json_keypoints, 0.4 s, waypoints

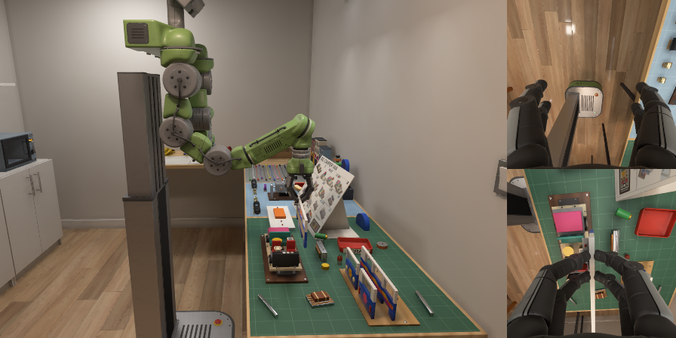R 476 -196 1020, 0 0 -100, 100 -5 0, 1, tips 18 -7 145, 18 9 146, -18 9 146, -18 -8 146. L 68 549 1005, 0 -1 -100, 100 1 0, 126, tips 18 74 147, 18 -74 147, -18 -74 147, -18 74 147. Base. Camera 282 -1342 1407, 3 97 -24, 100 -3 0
{"right": {"points": [475.9, -195.7, 1139.6, 465.5, -195.7, 1019.6, 486.2, -196.7, 1019.6], "thumb": [18.3, -7.2, 145.2], "index": [18.4, 9.5, 145.7], "middle": [-18.4, 9.3, 145.6], "ring": [-18.4, -7.5, 145.7]}, "left": {"points": [67.7, 549.4, 1125.4, 140.9, 549.8, 1005.4, -5.2, 547.8, 1005.3], "thumb": [18.4, 74.0, 146.6], "index": [18.4, -74.1, 146.5], "middle": [-18.4, -74.1, 146.5], "ring": [-18.4, 74.1, 146.5]}, "base": [0.0, 0.0, 0.000]}

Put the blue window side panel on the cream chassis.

{"right": {"points": [473.8, -138.0, 1081.0, 463.6, -138.3, 961.0, 483.6, -138.1, 961.0], "thumb": [18.3, 24.8, 123.2], "index": [18.4, -36.6, 107.8], "middle": [-18.4, -36.6, 107.8], "ring": [-18.4, 37.5, 107.7]}, "left": {"points": [68.2, 549.6, 1125.2, 141.2, 550.0, 1005.2, -4.9, 548.1, 1005.2]}}
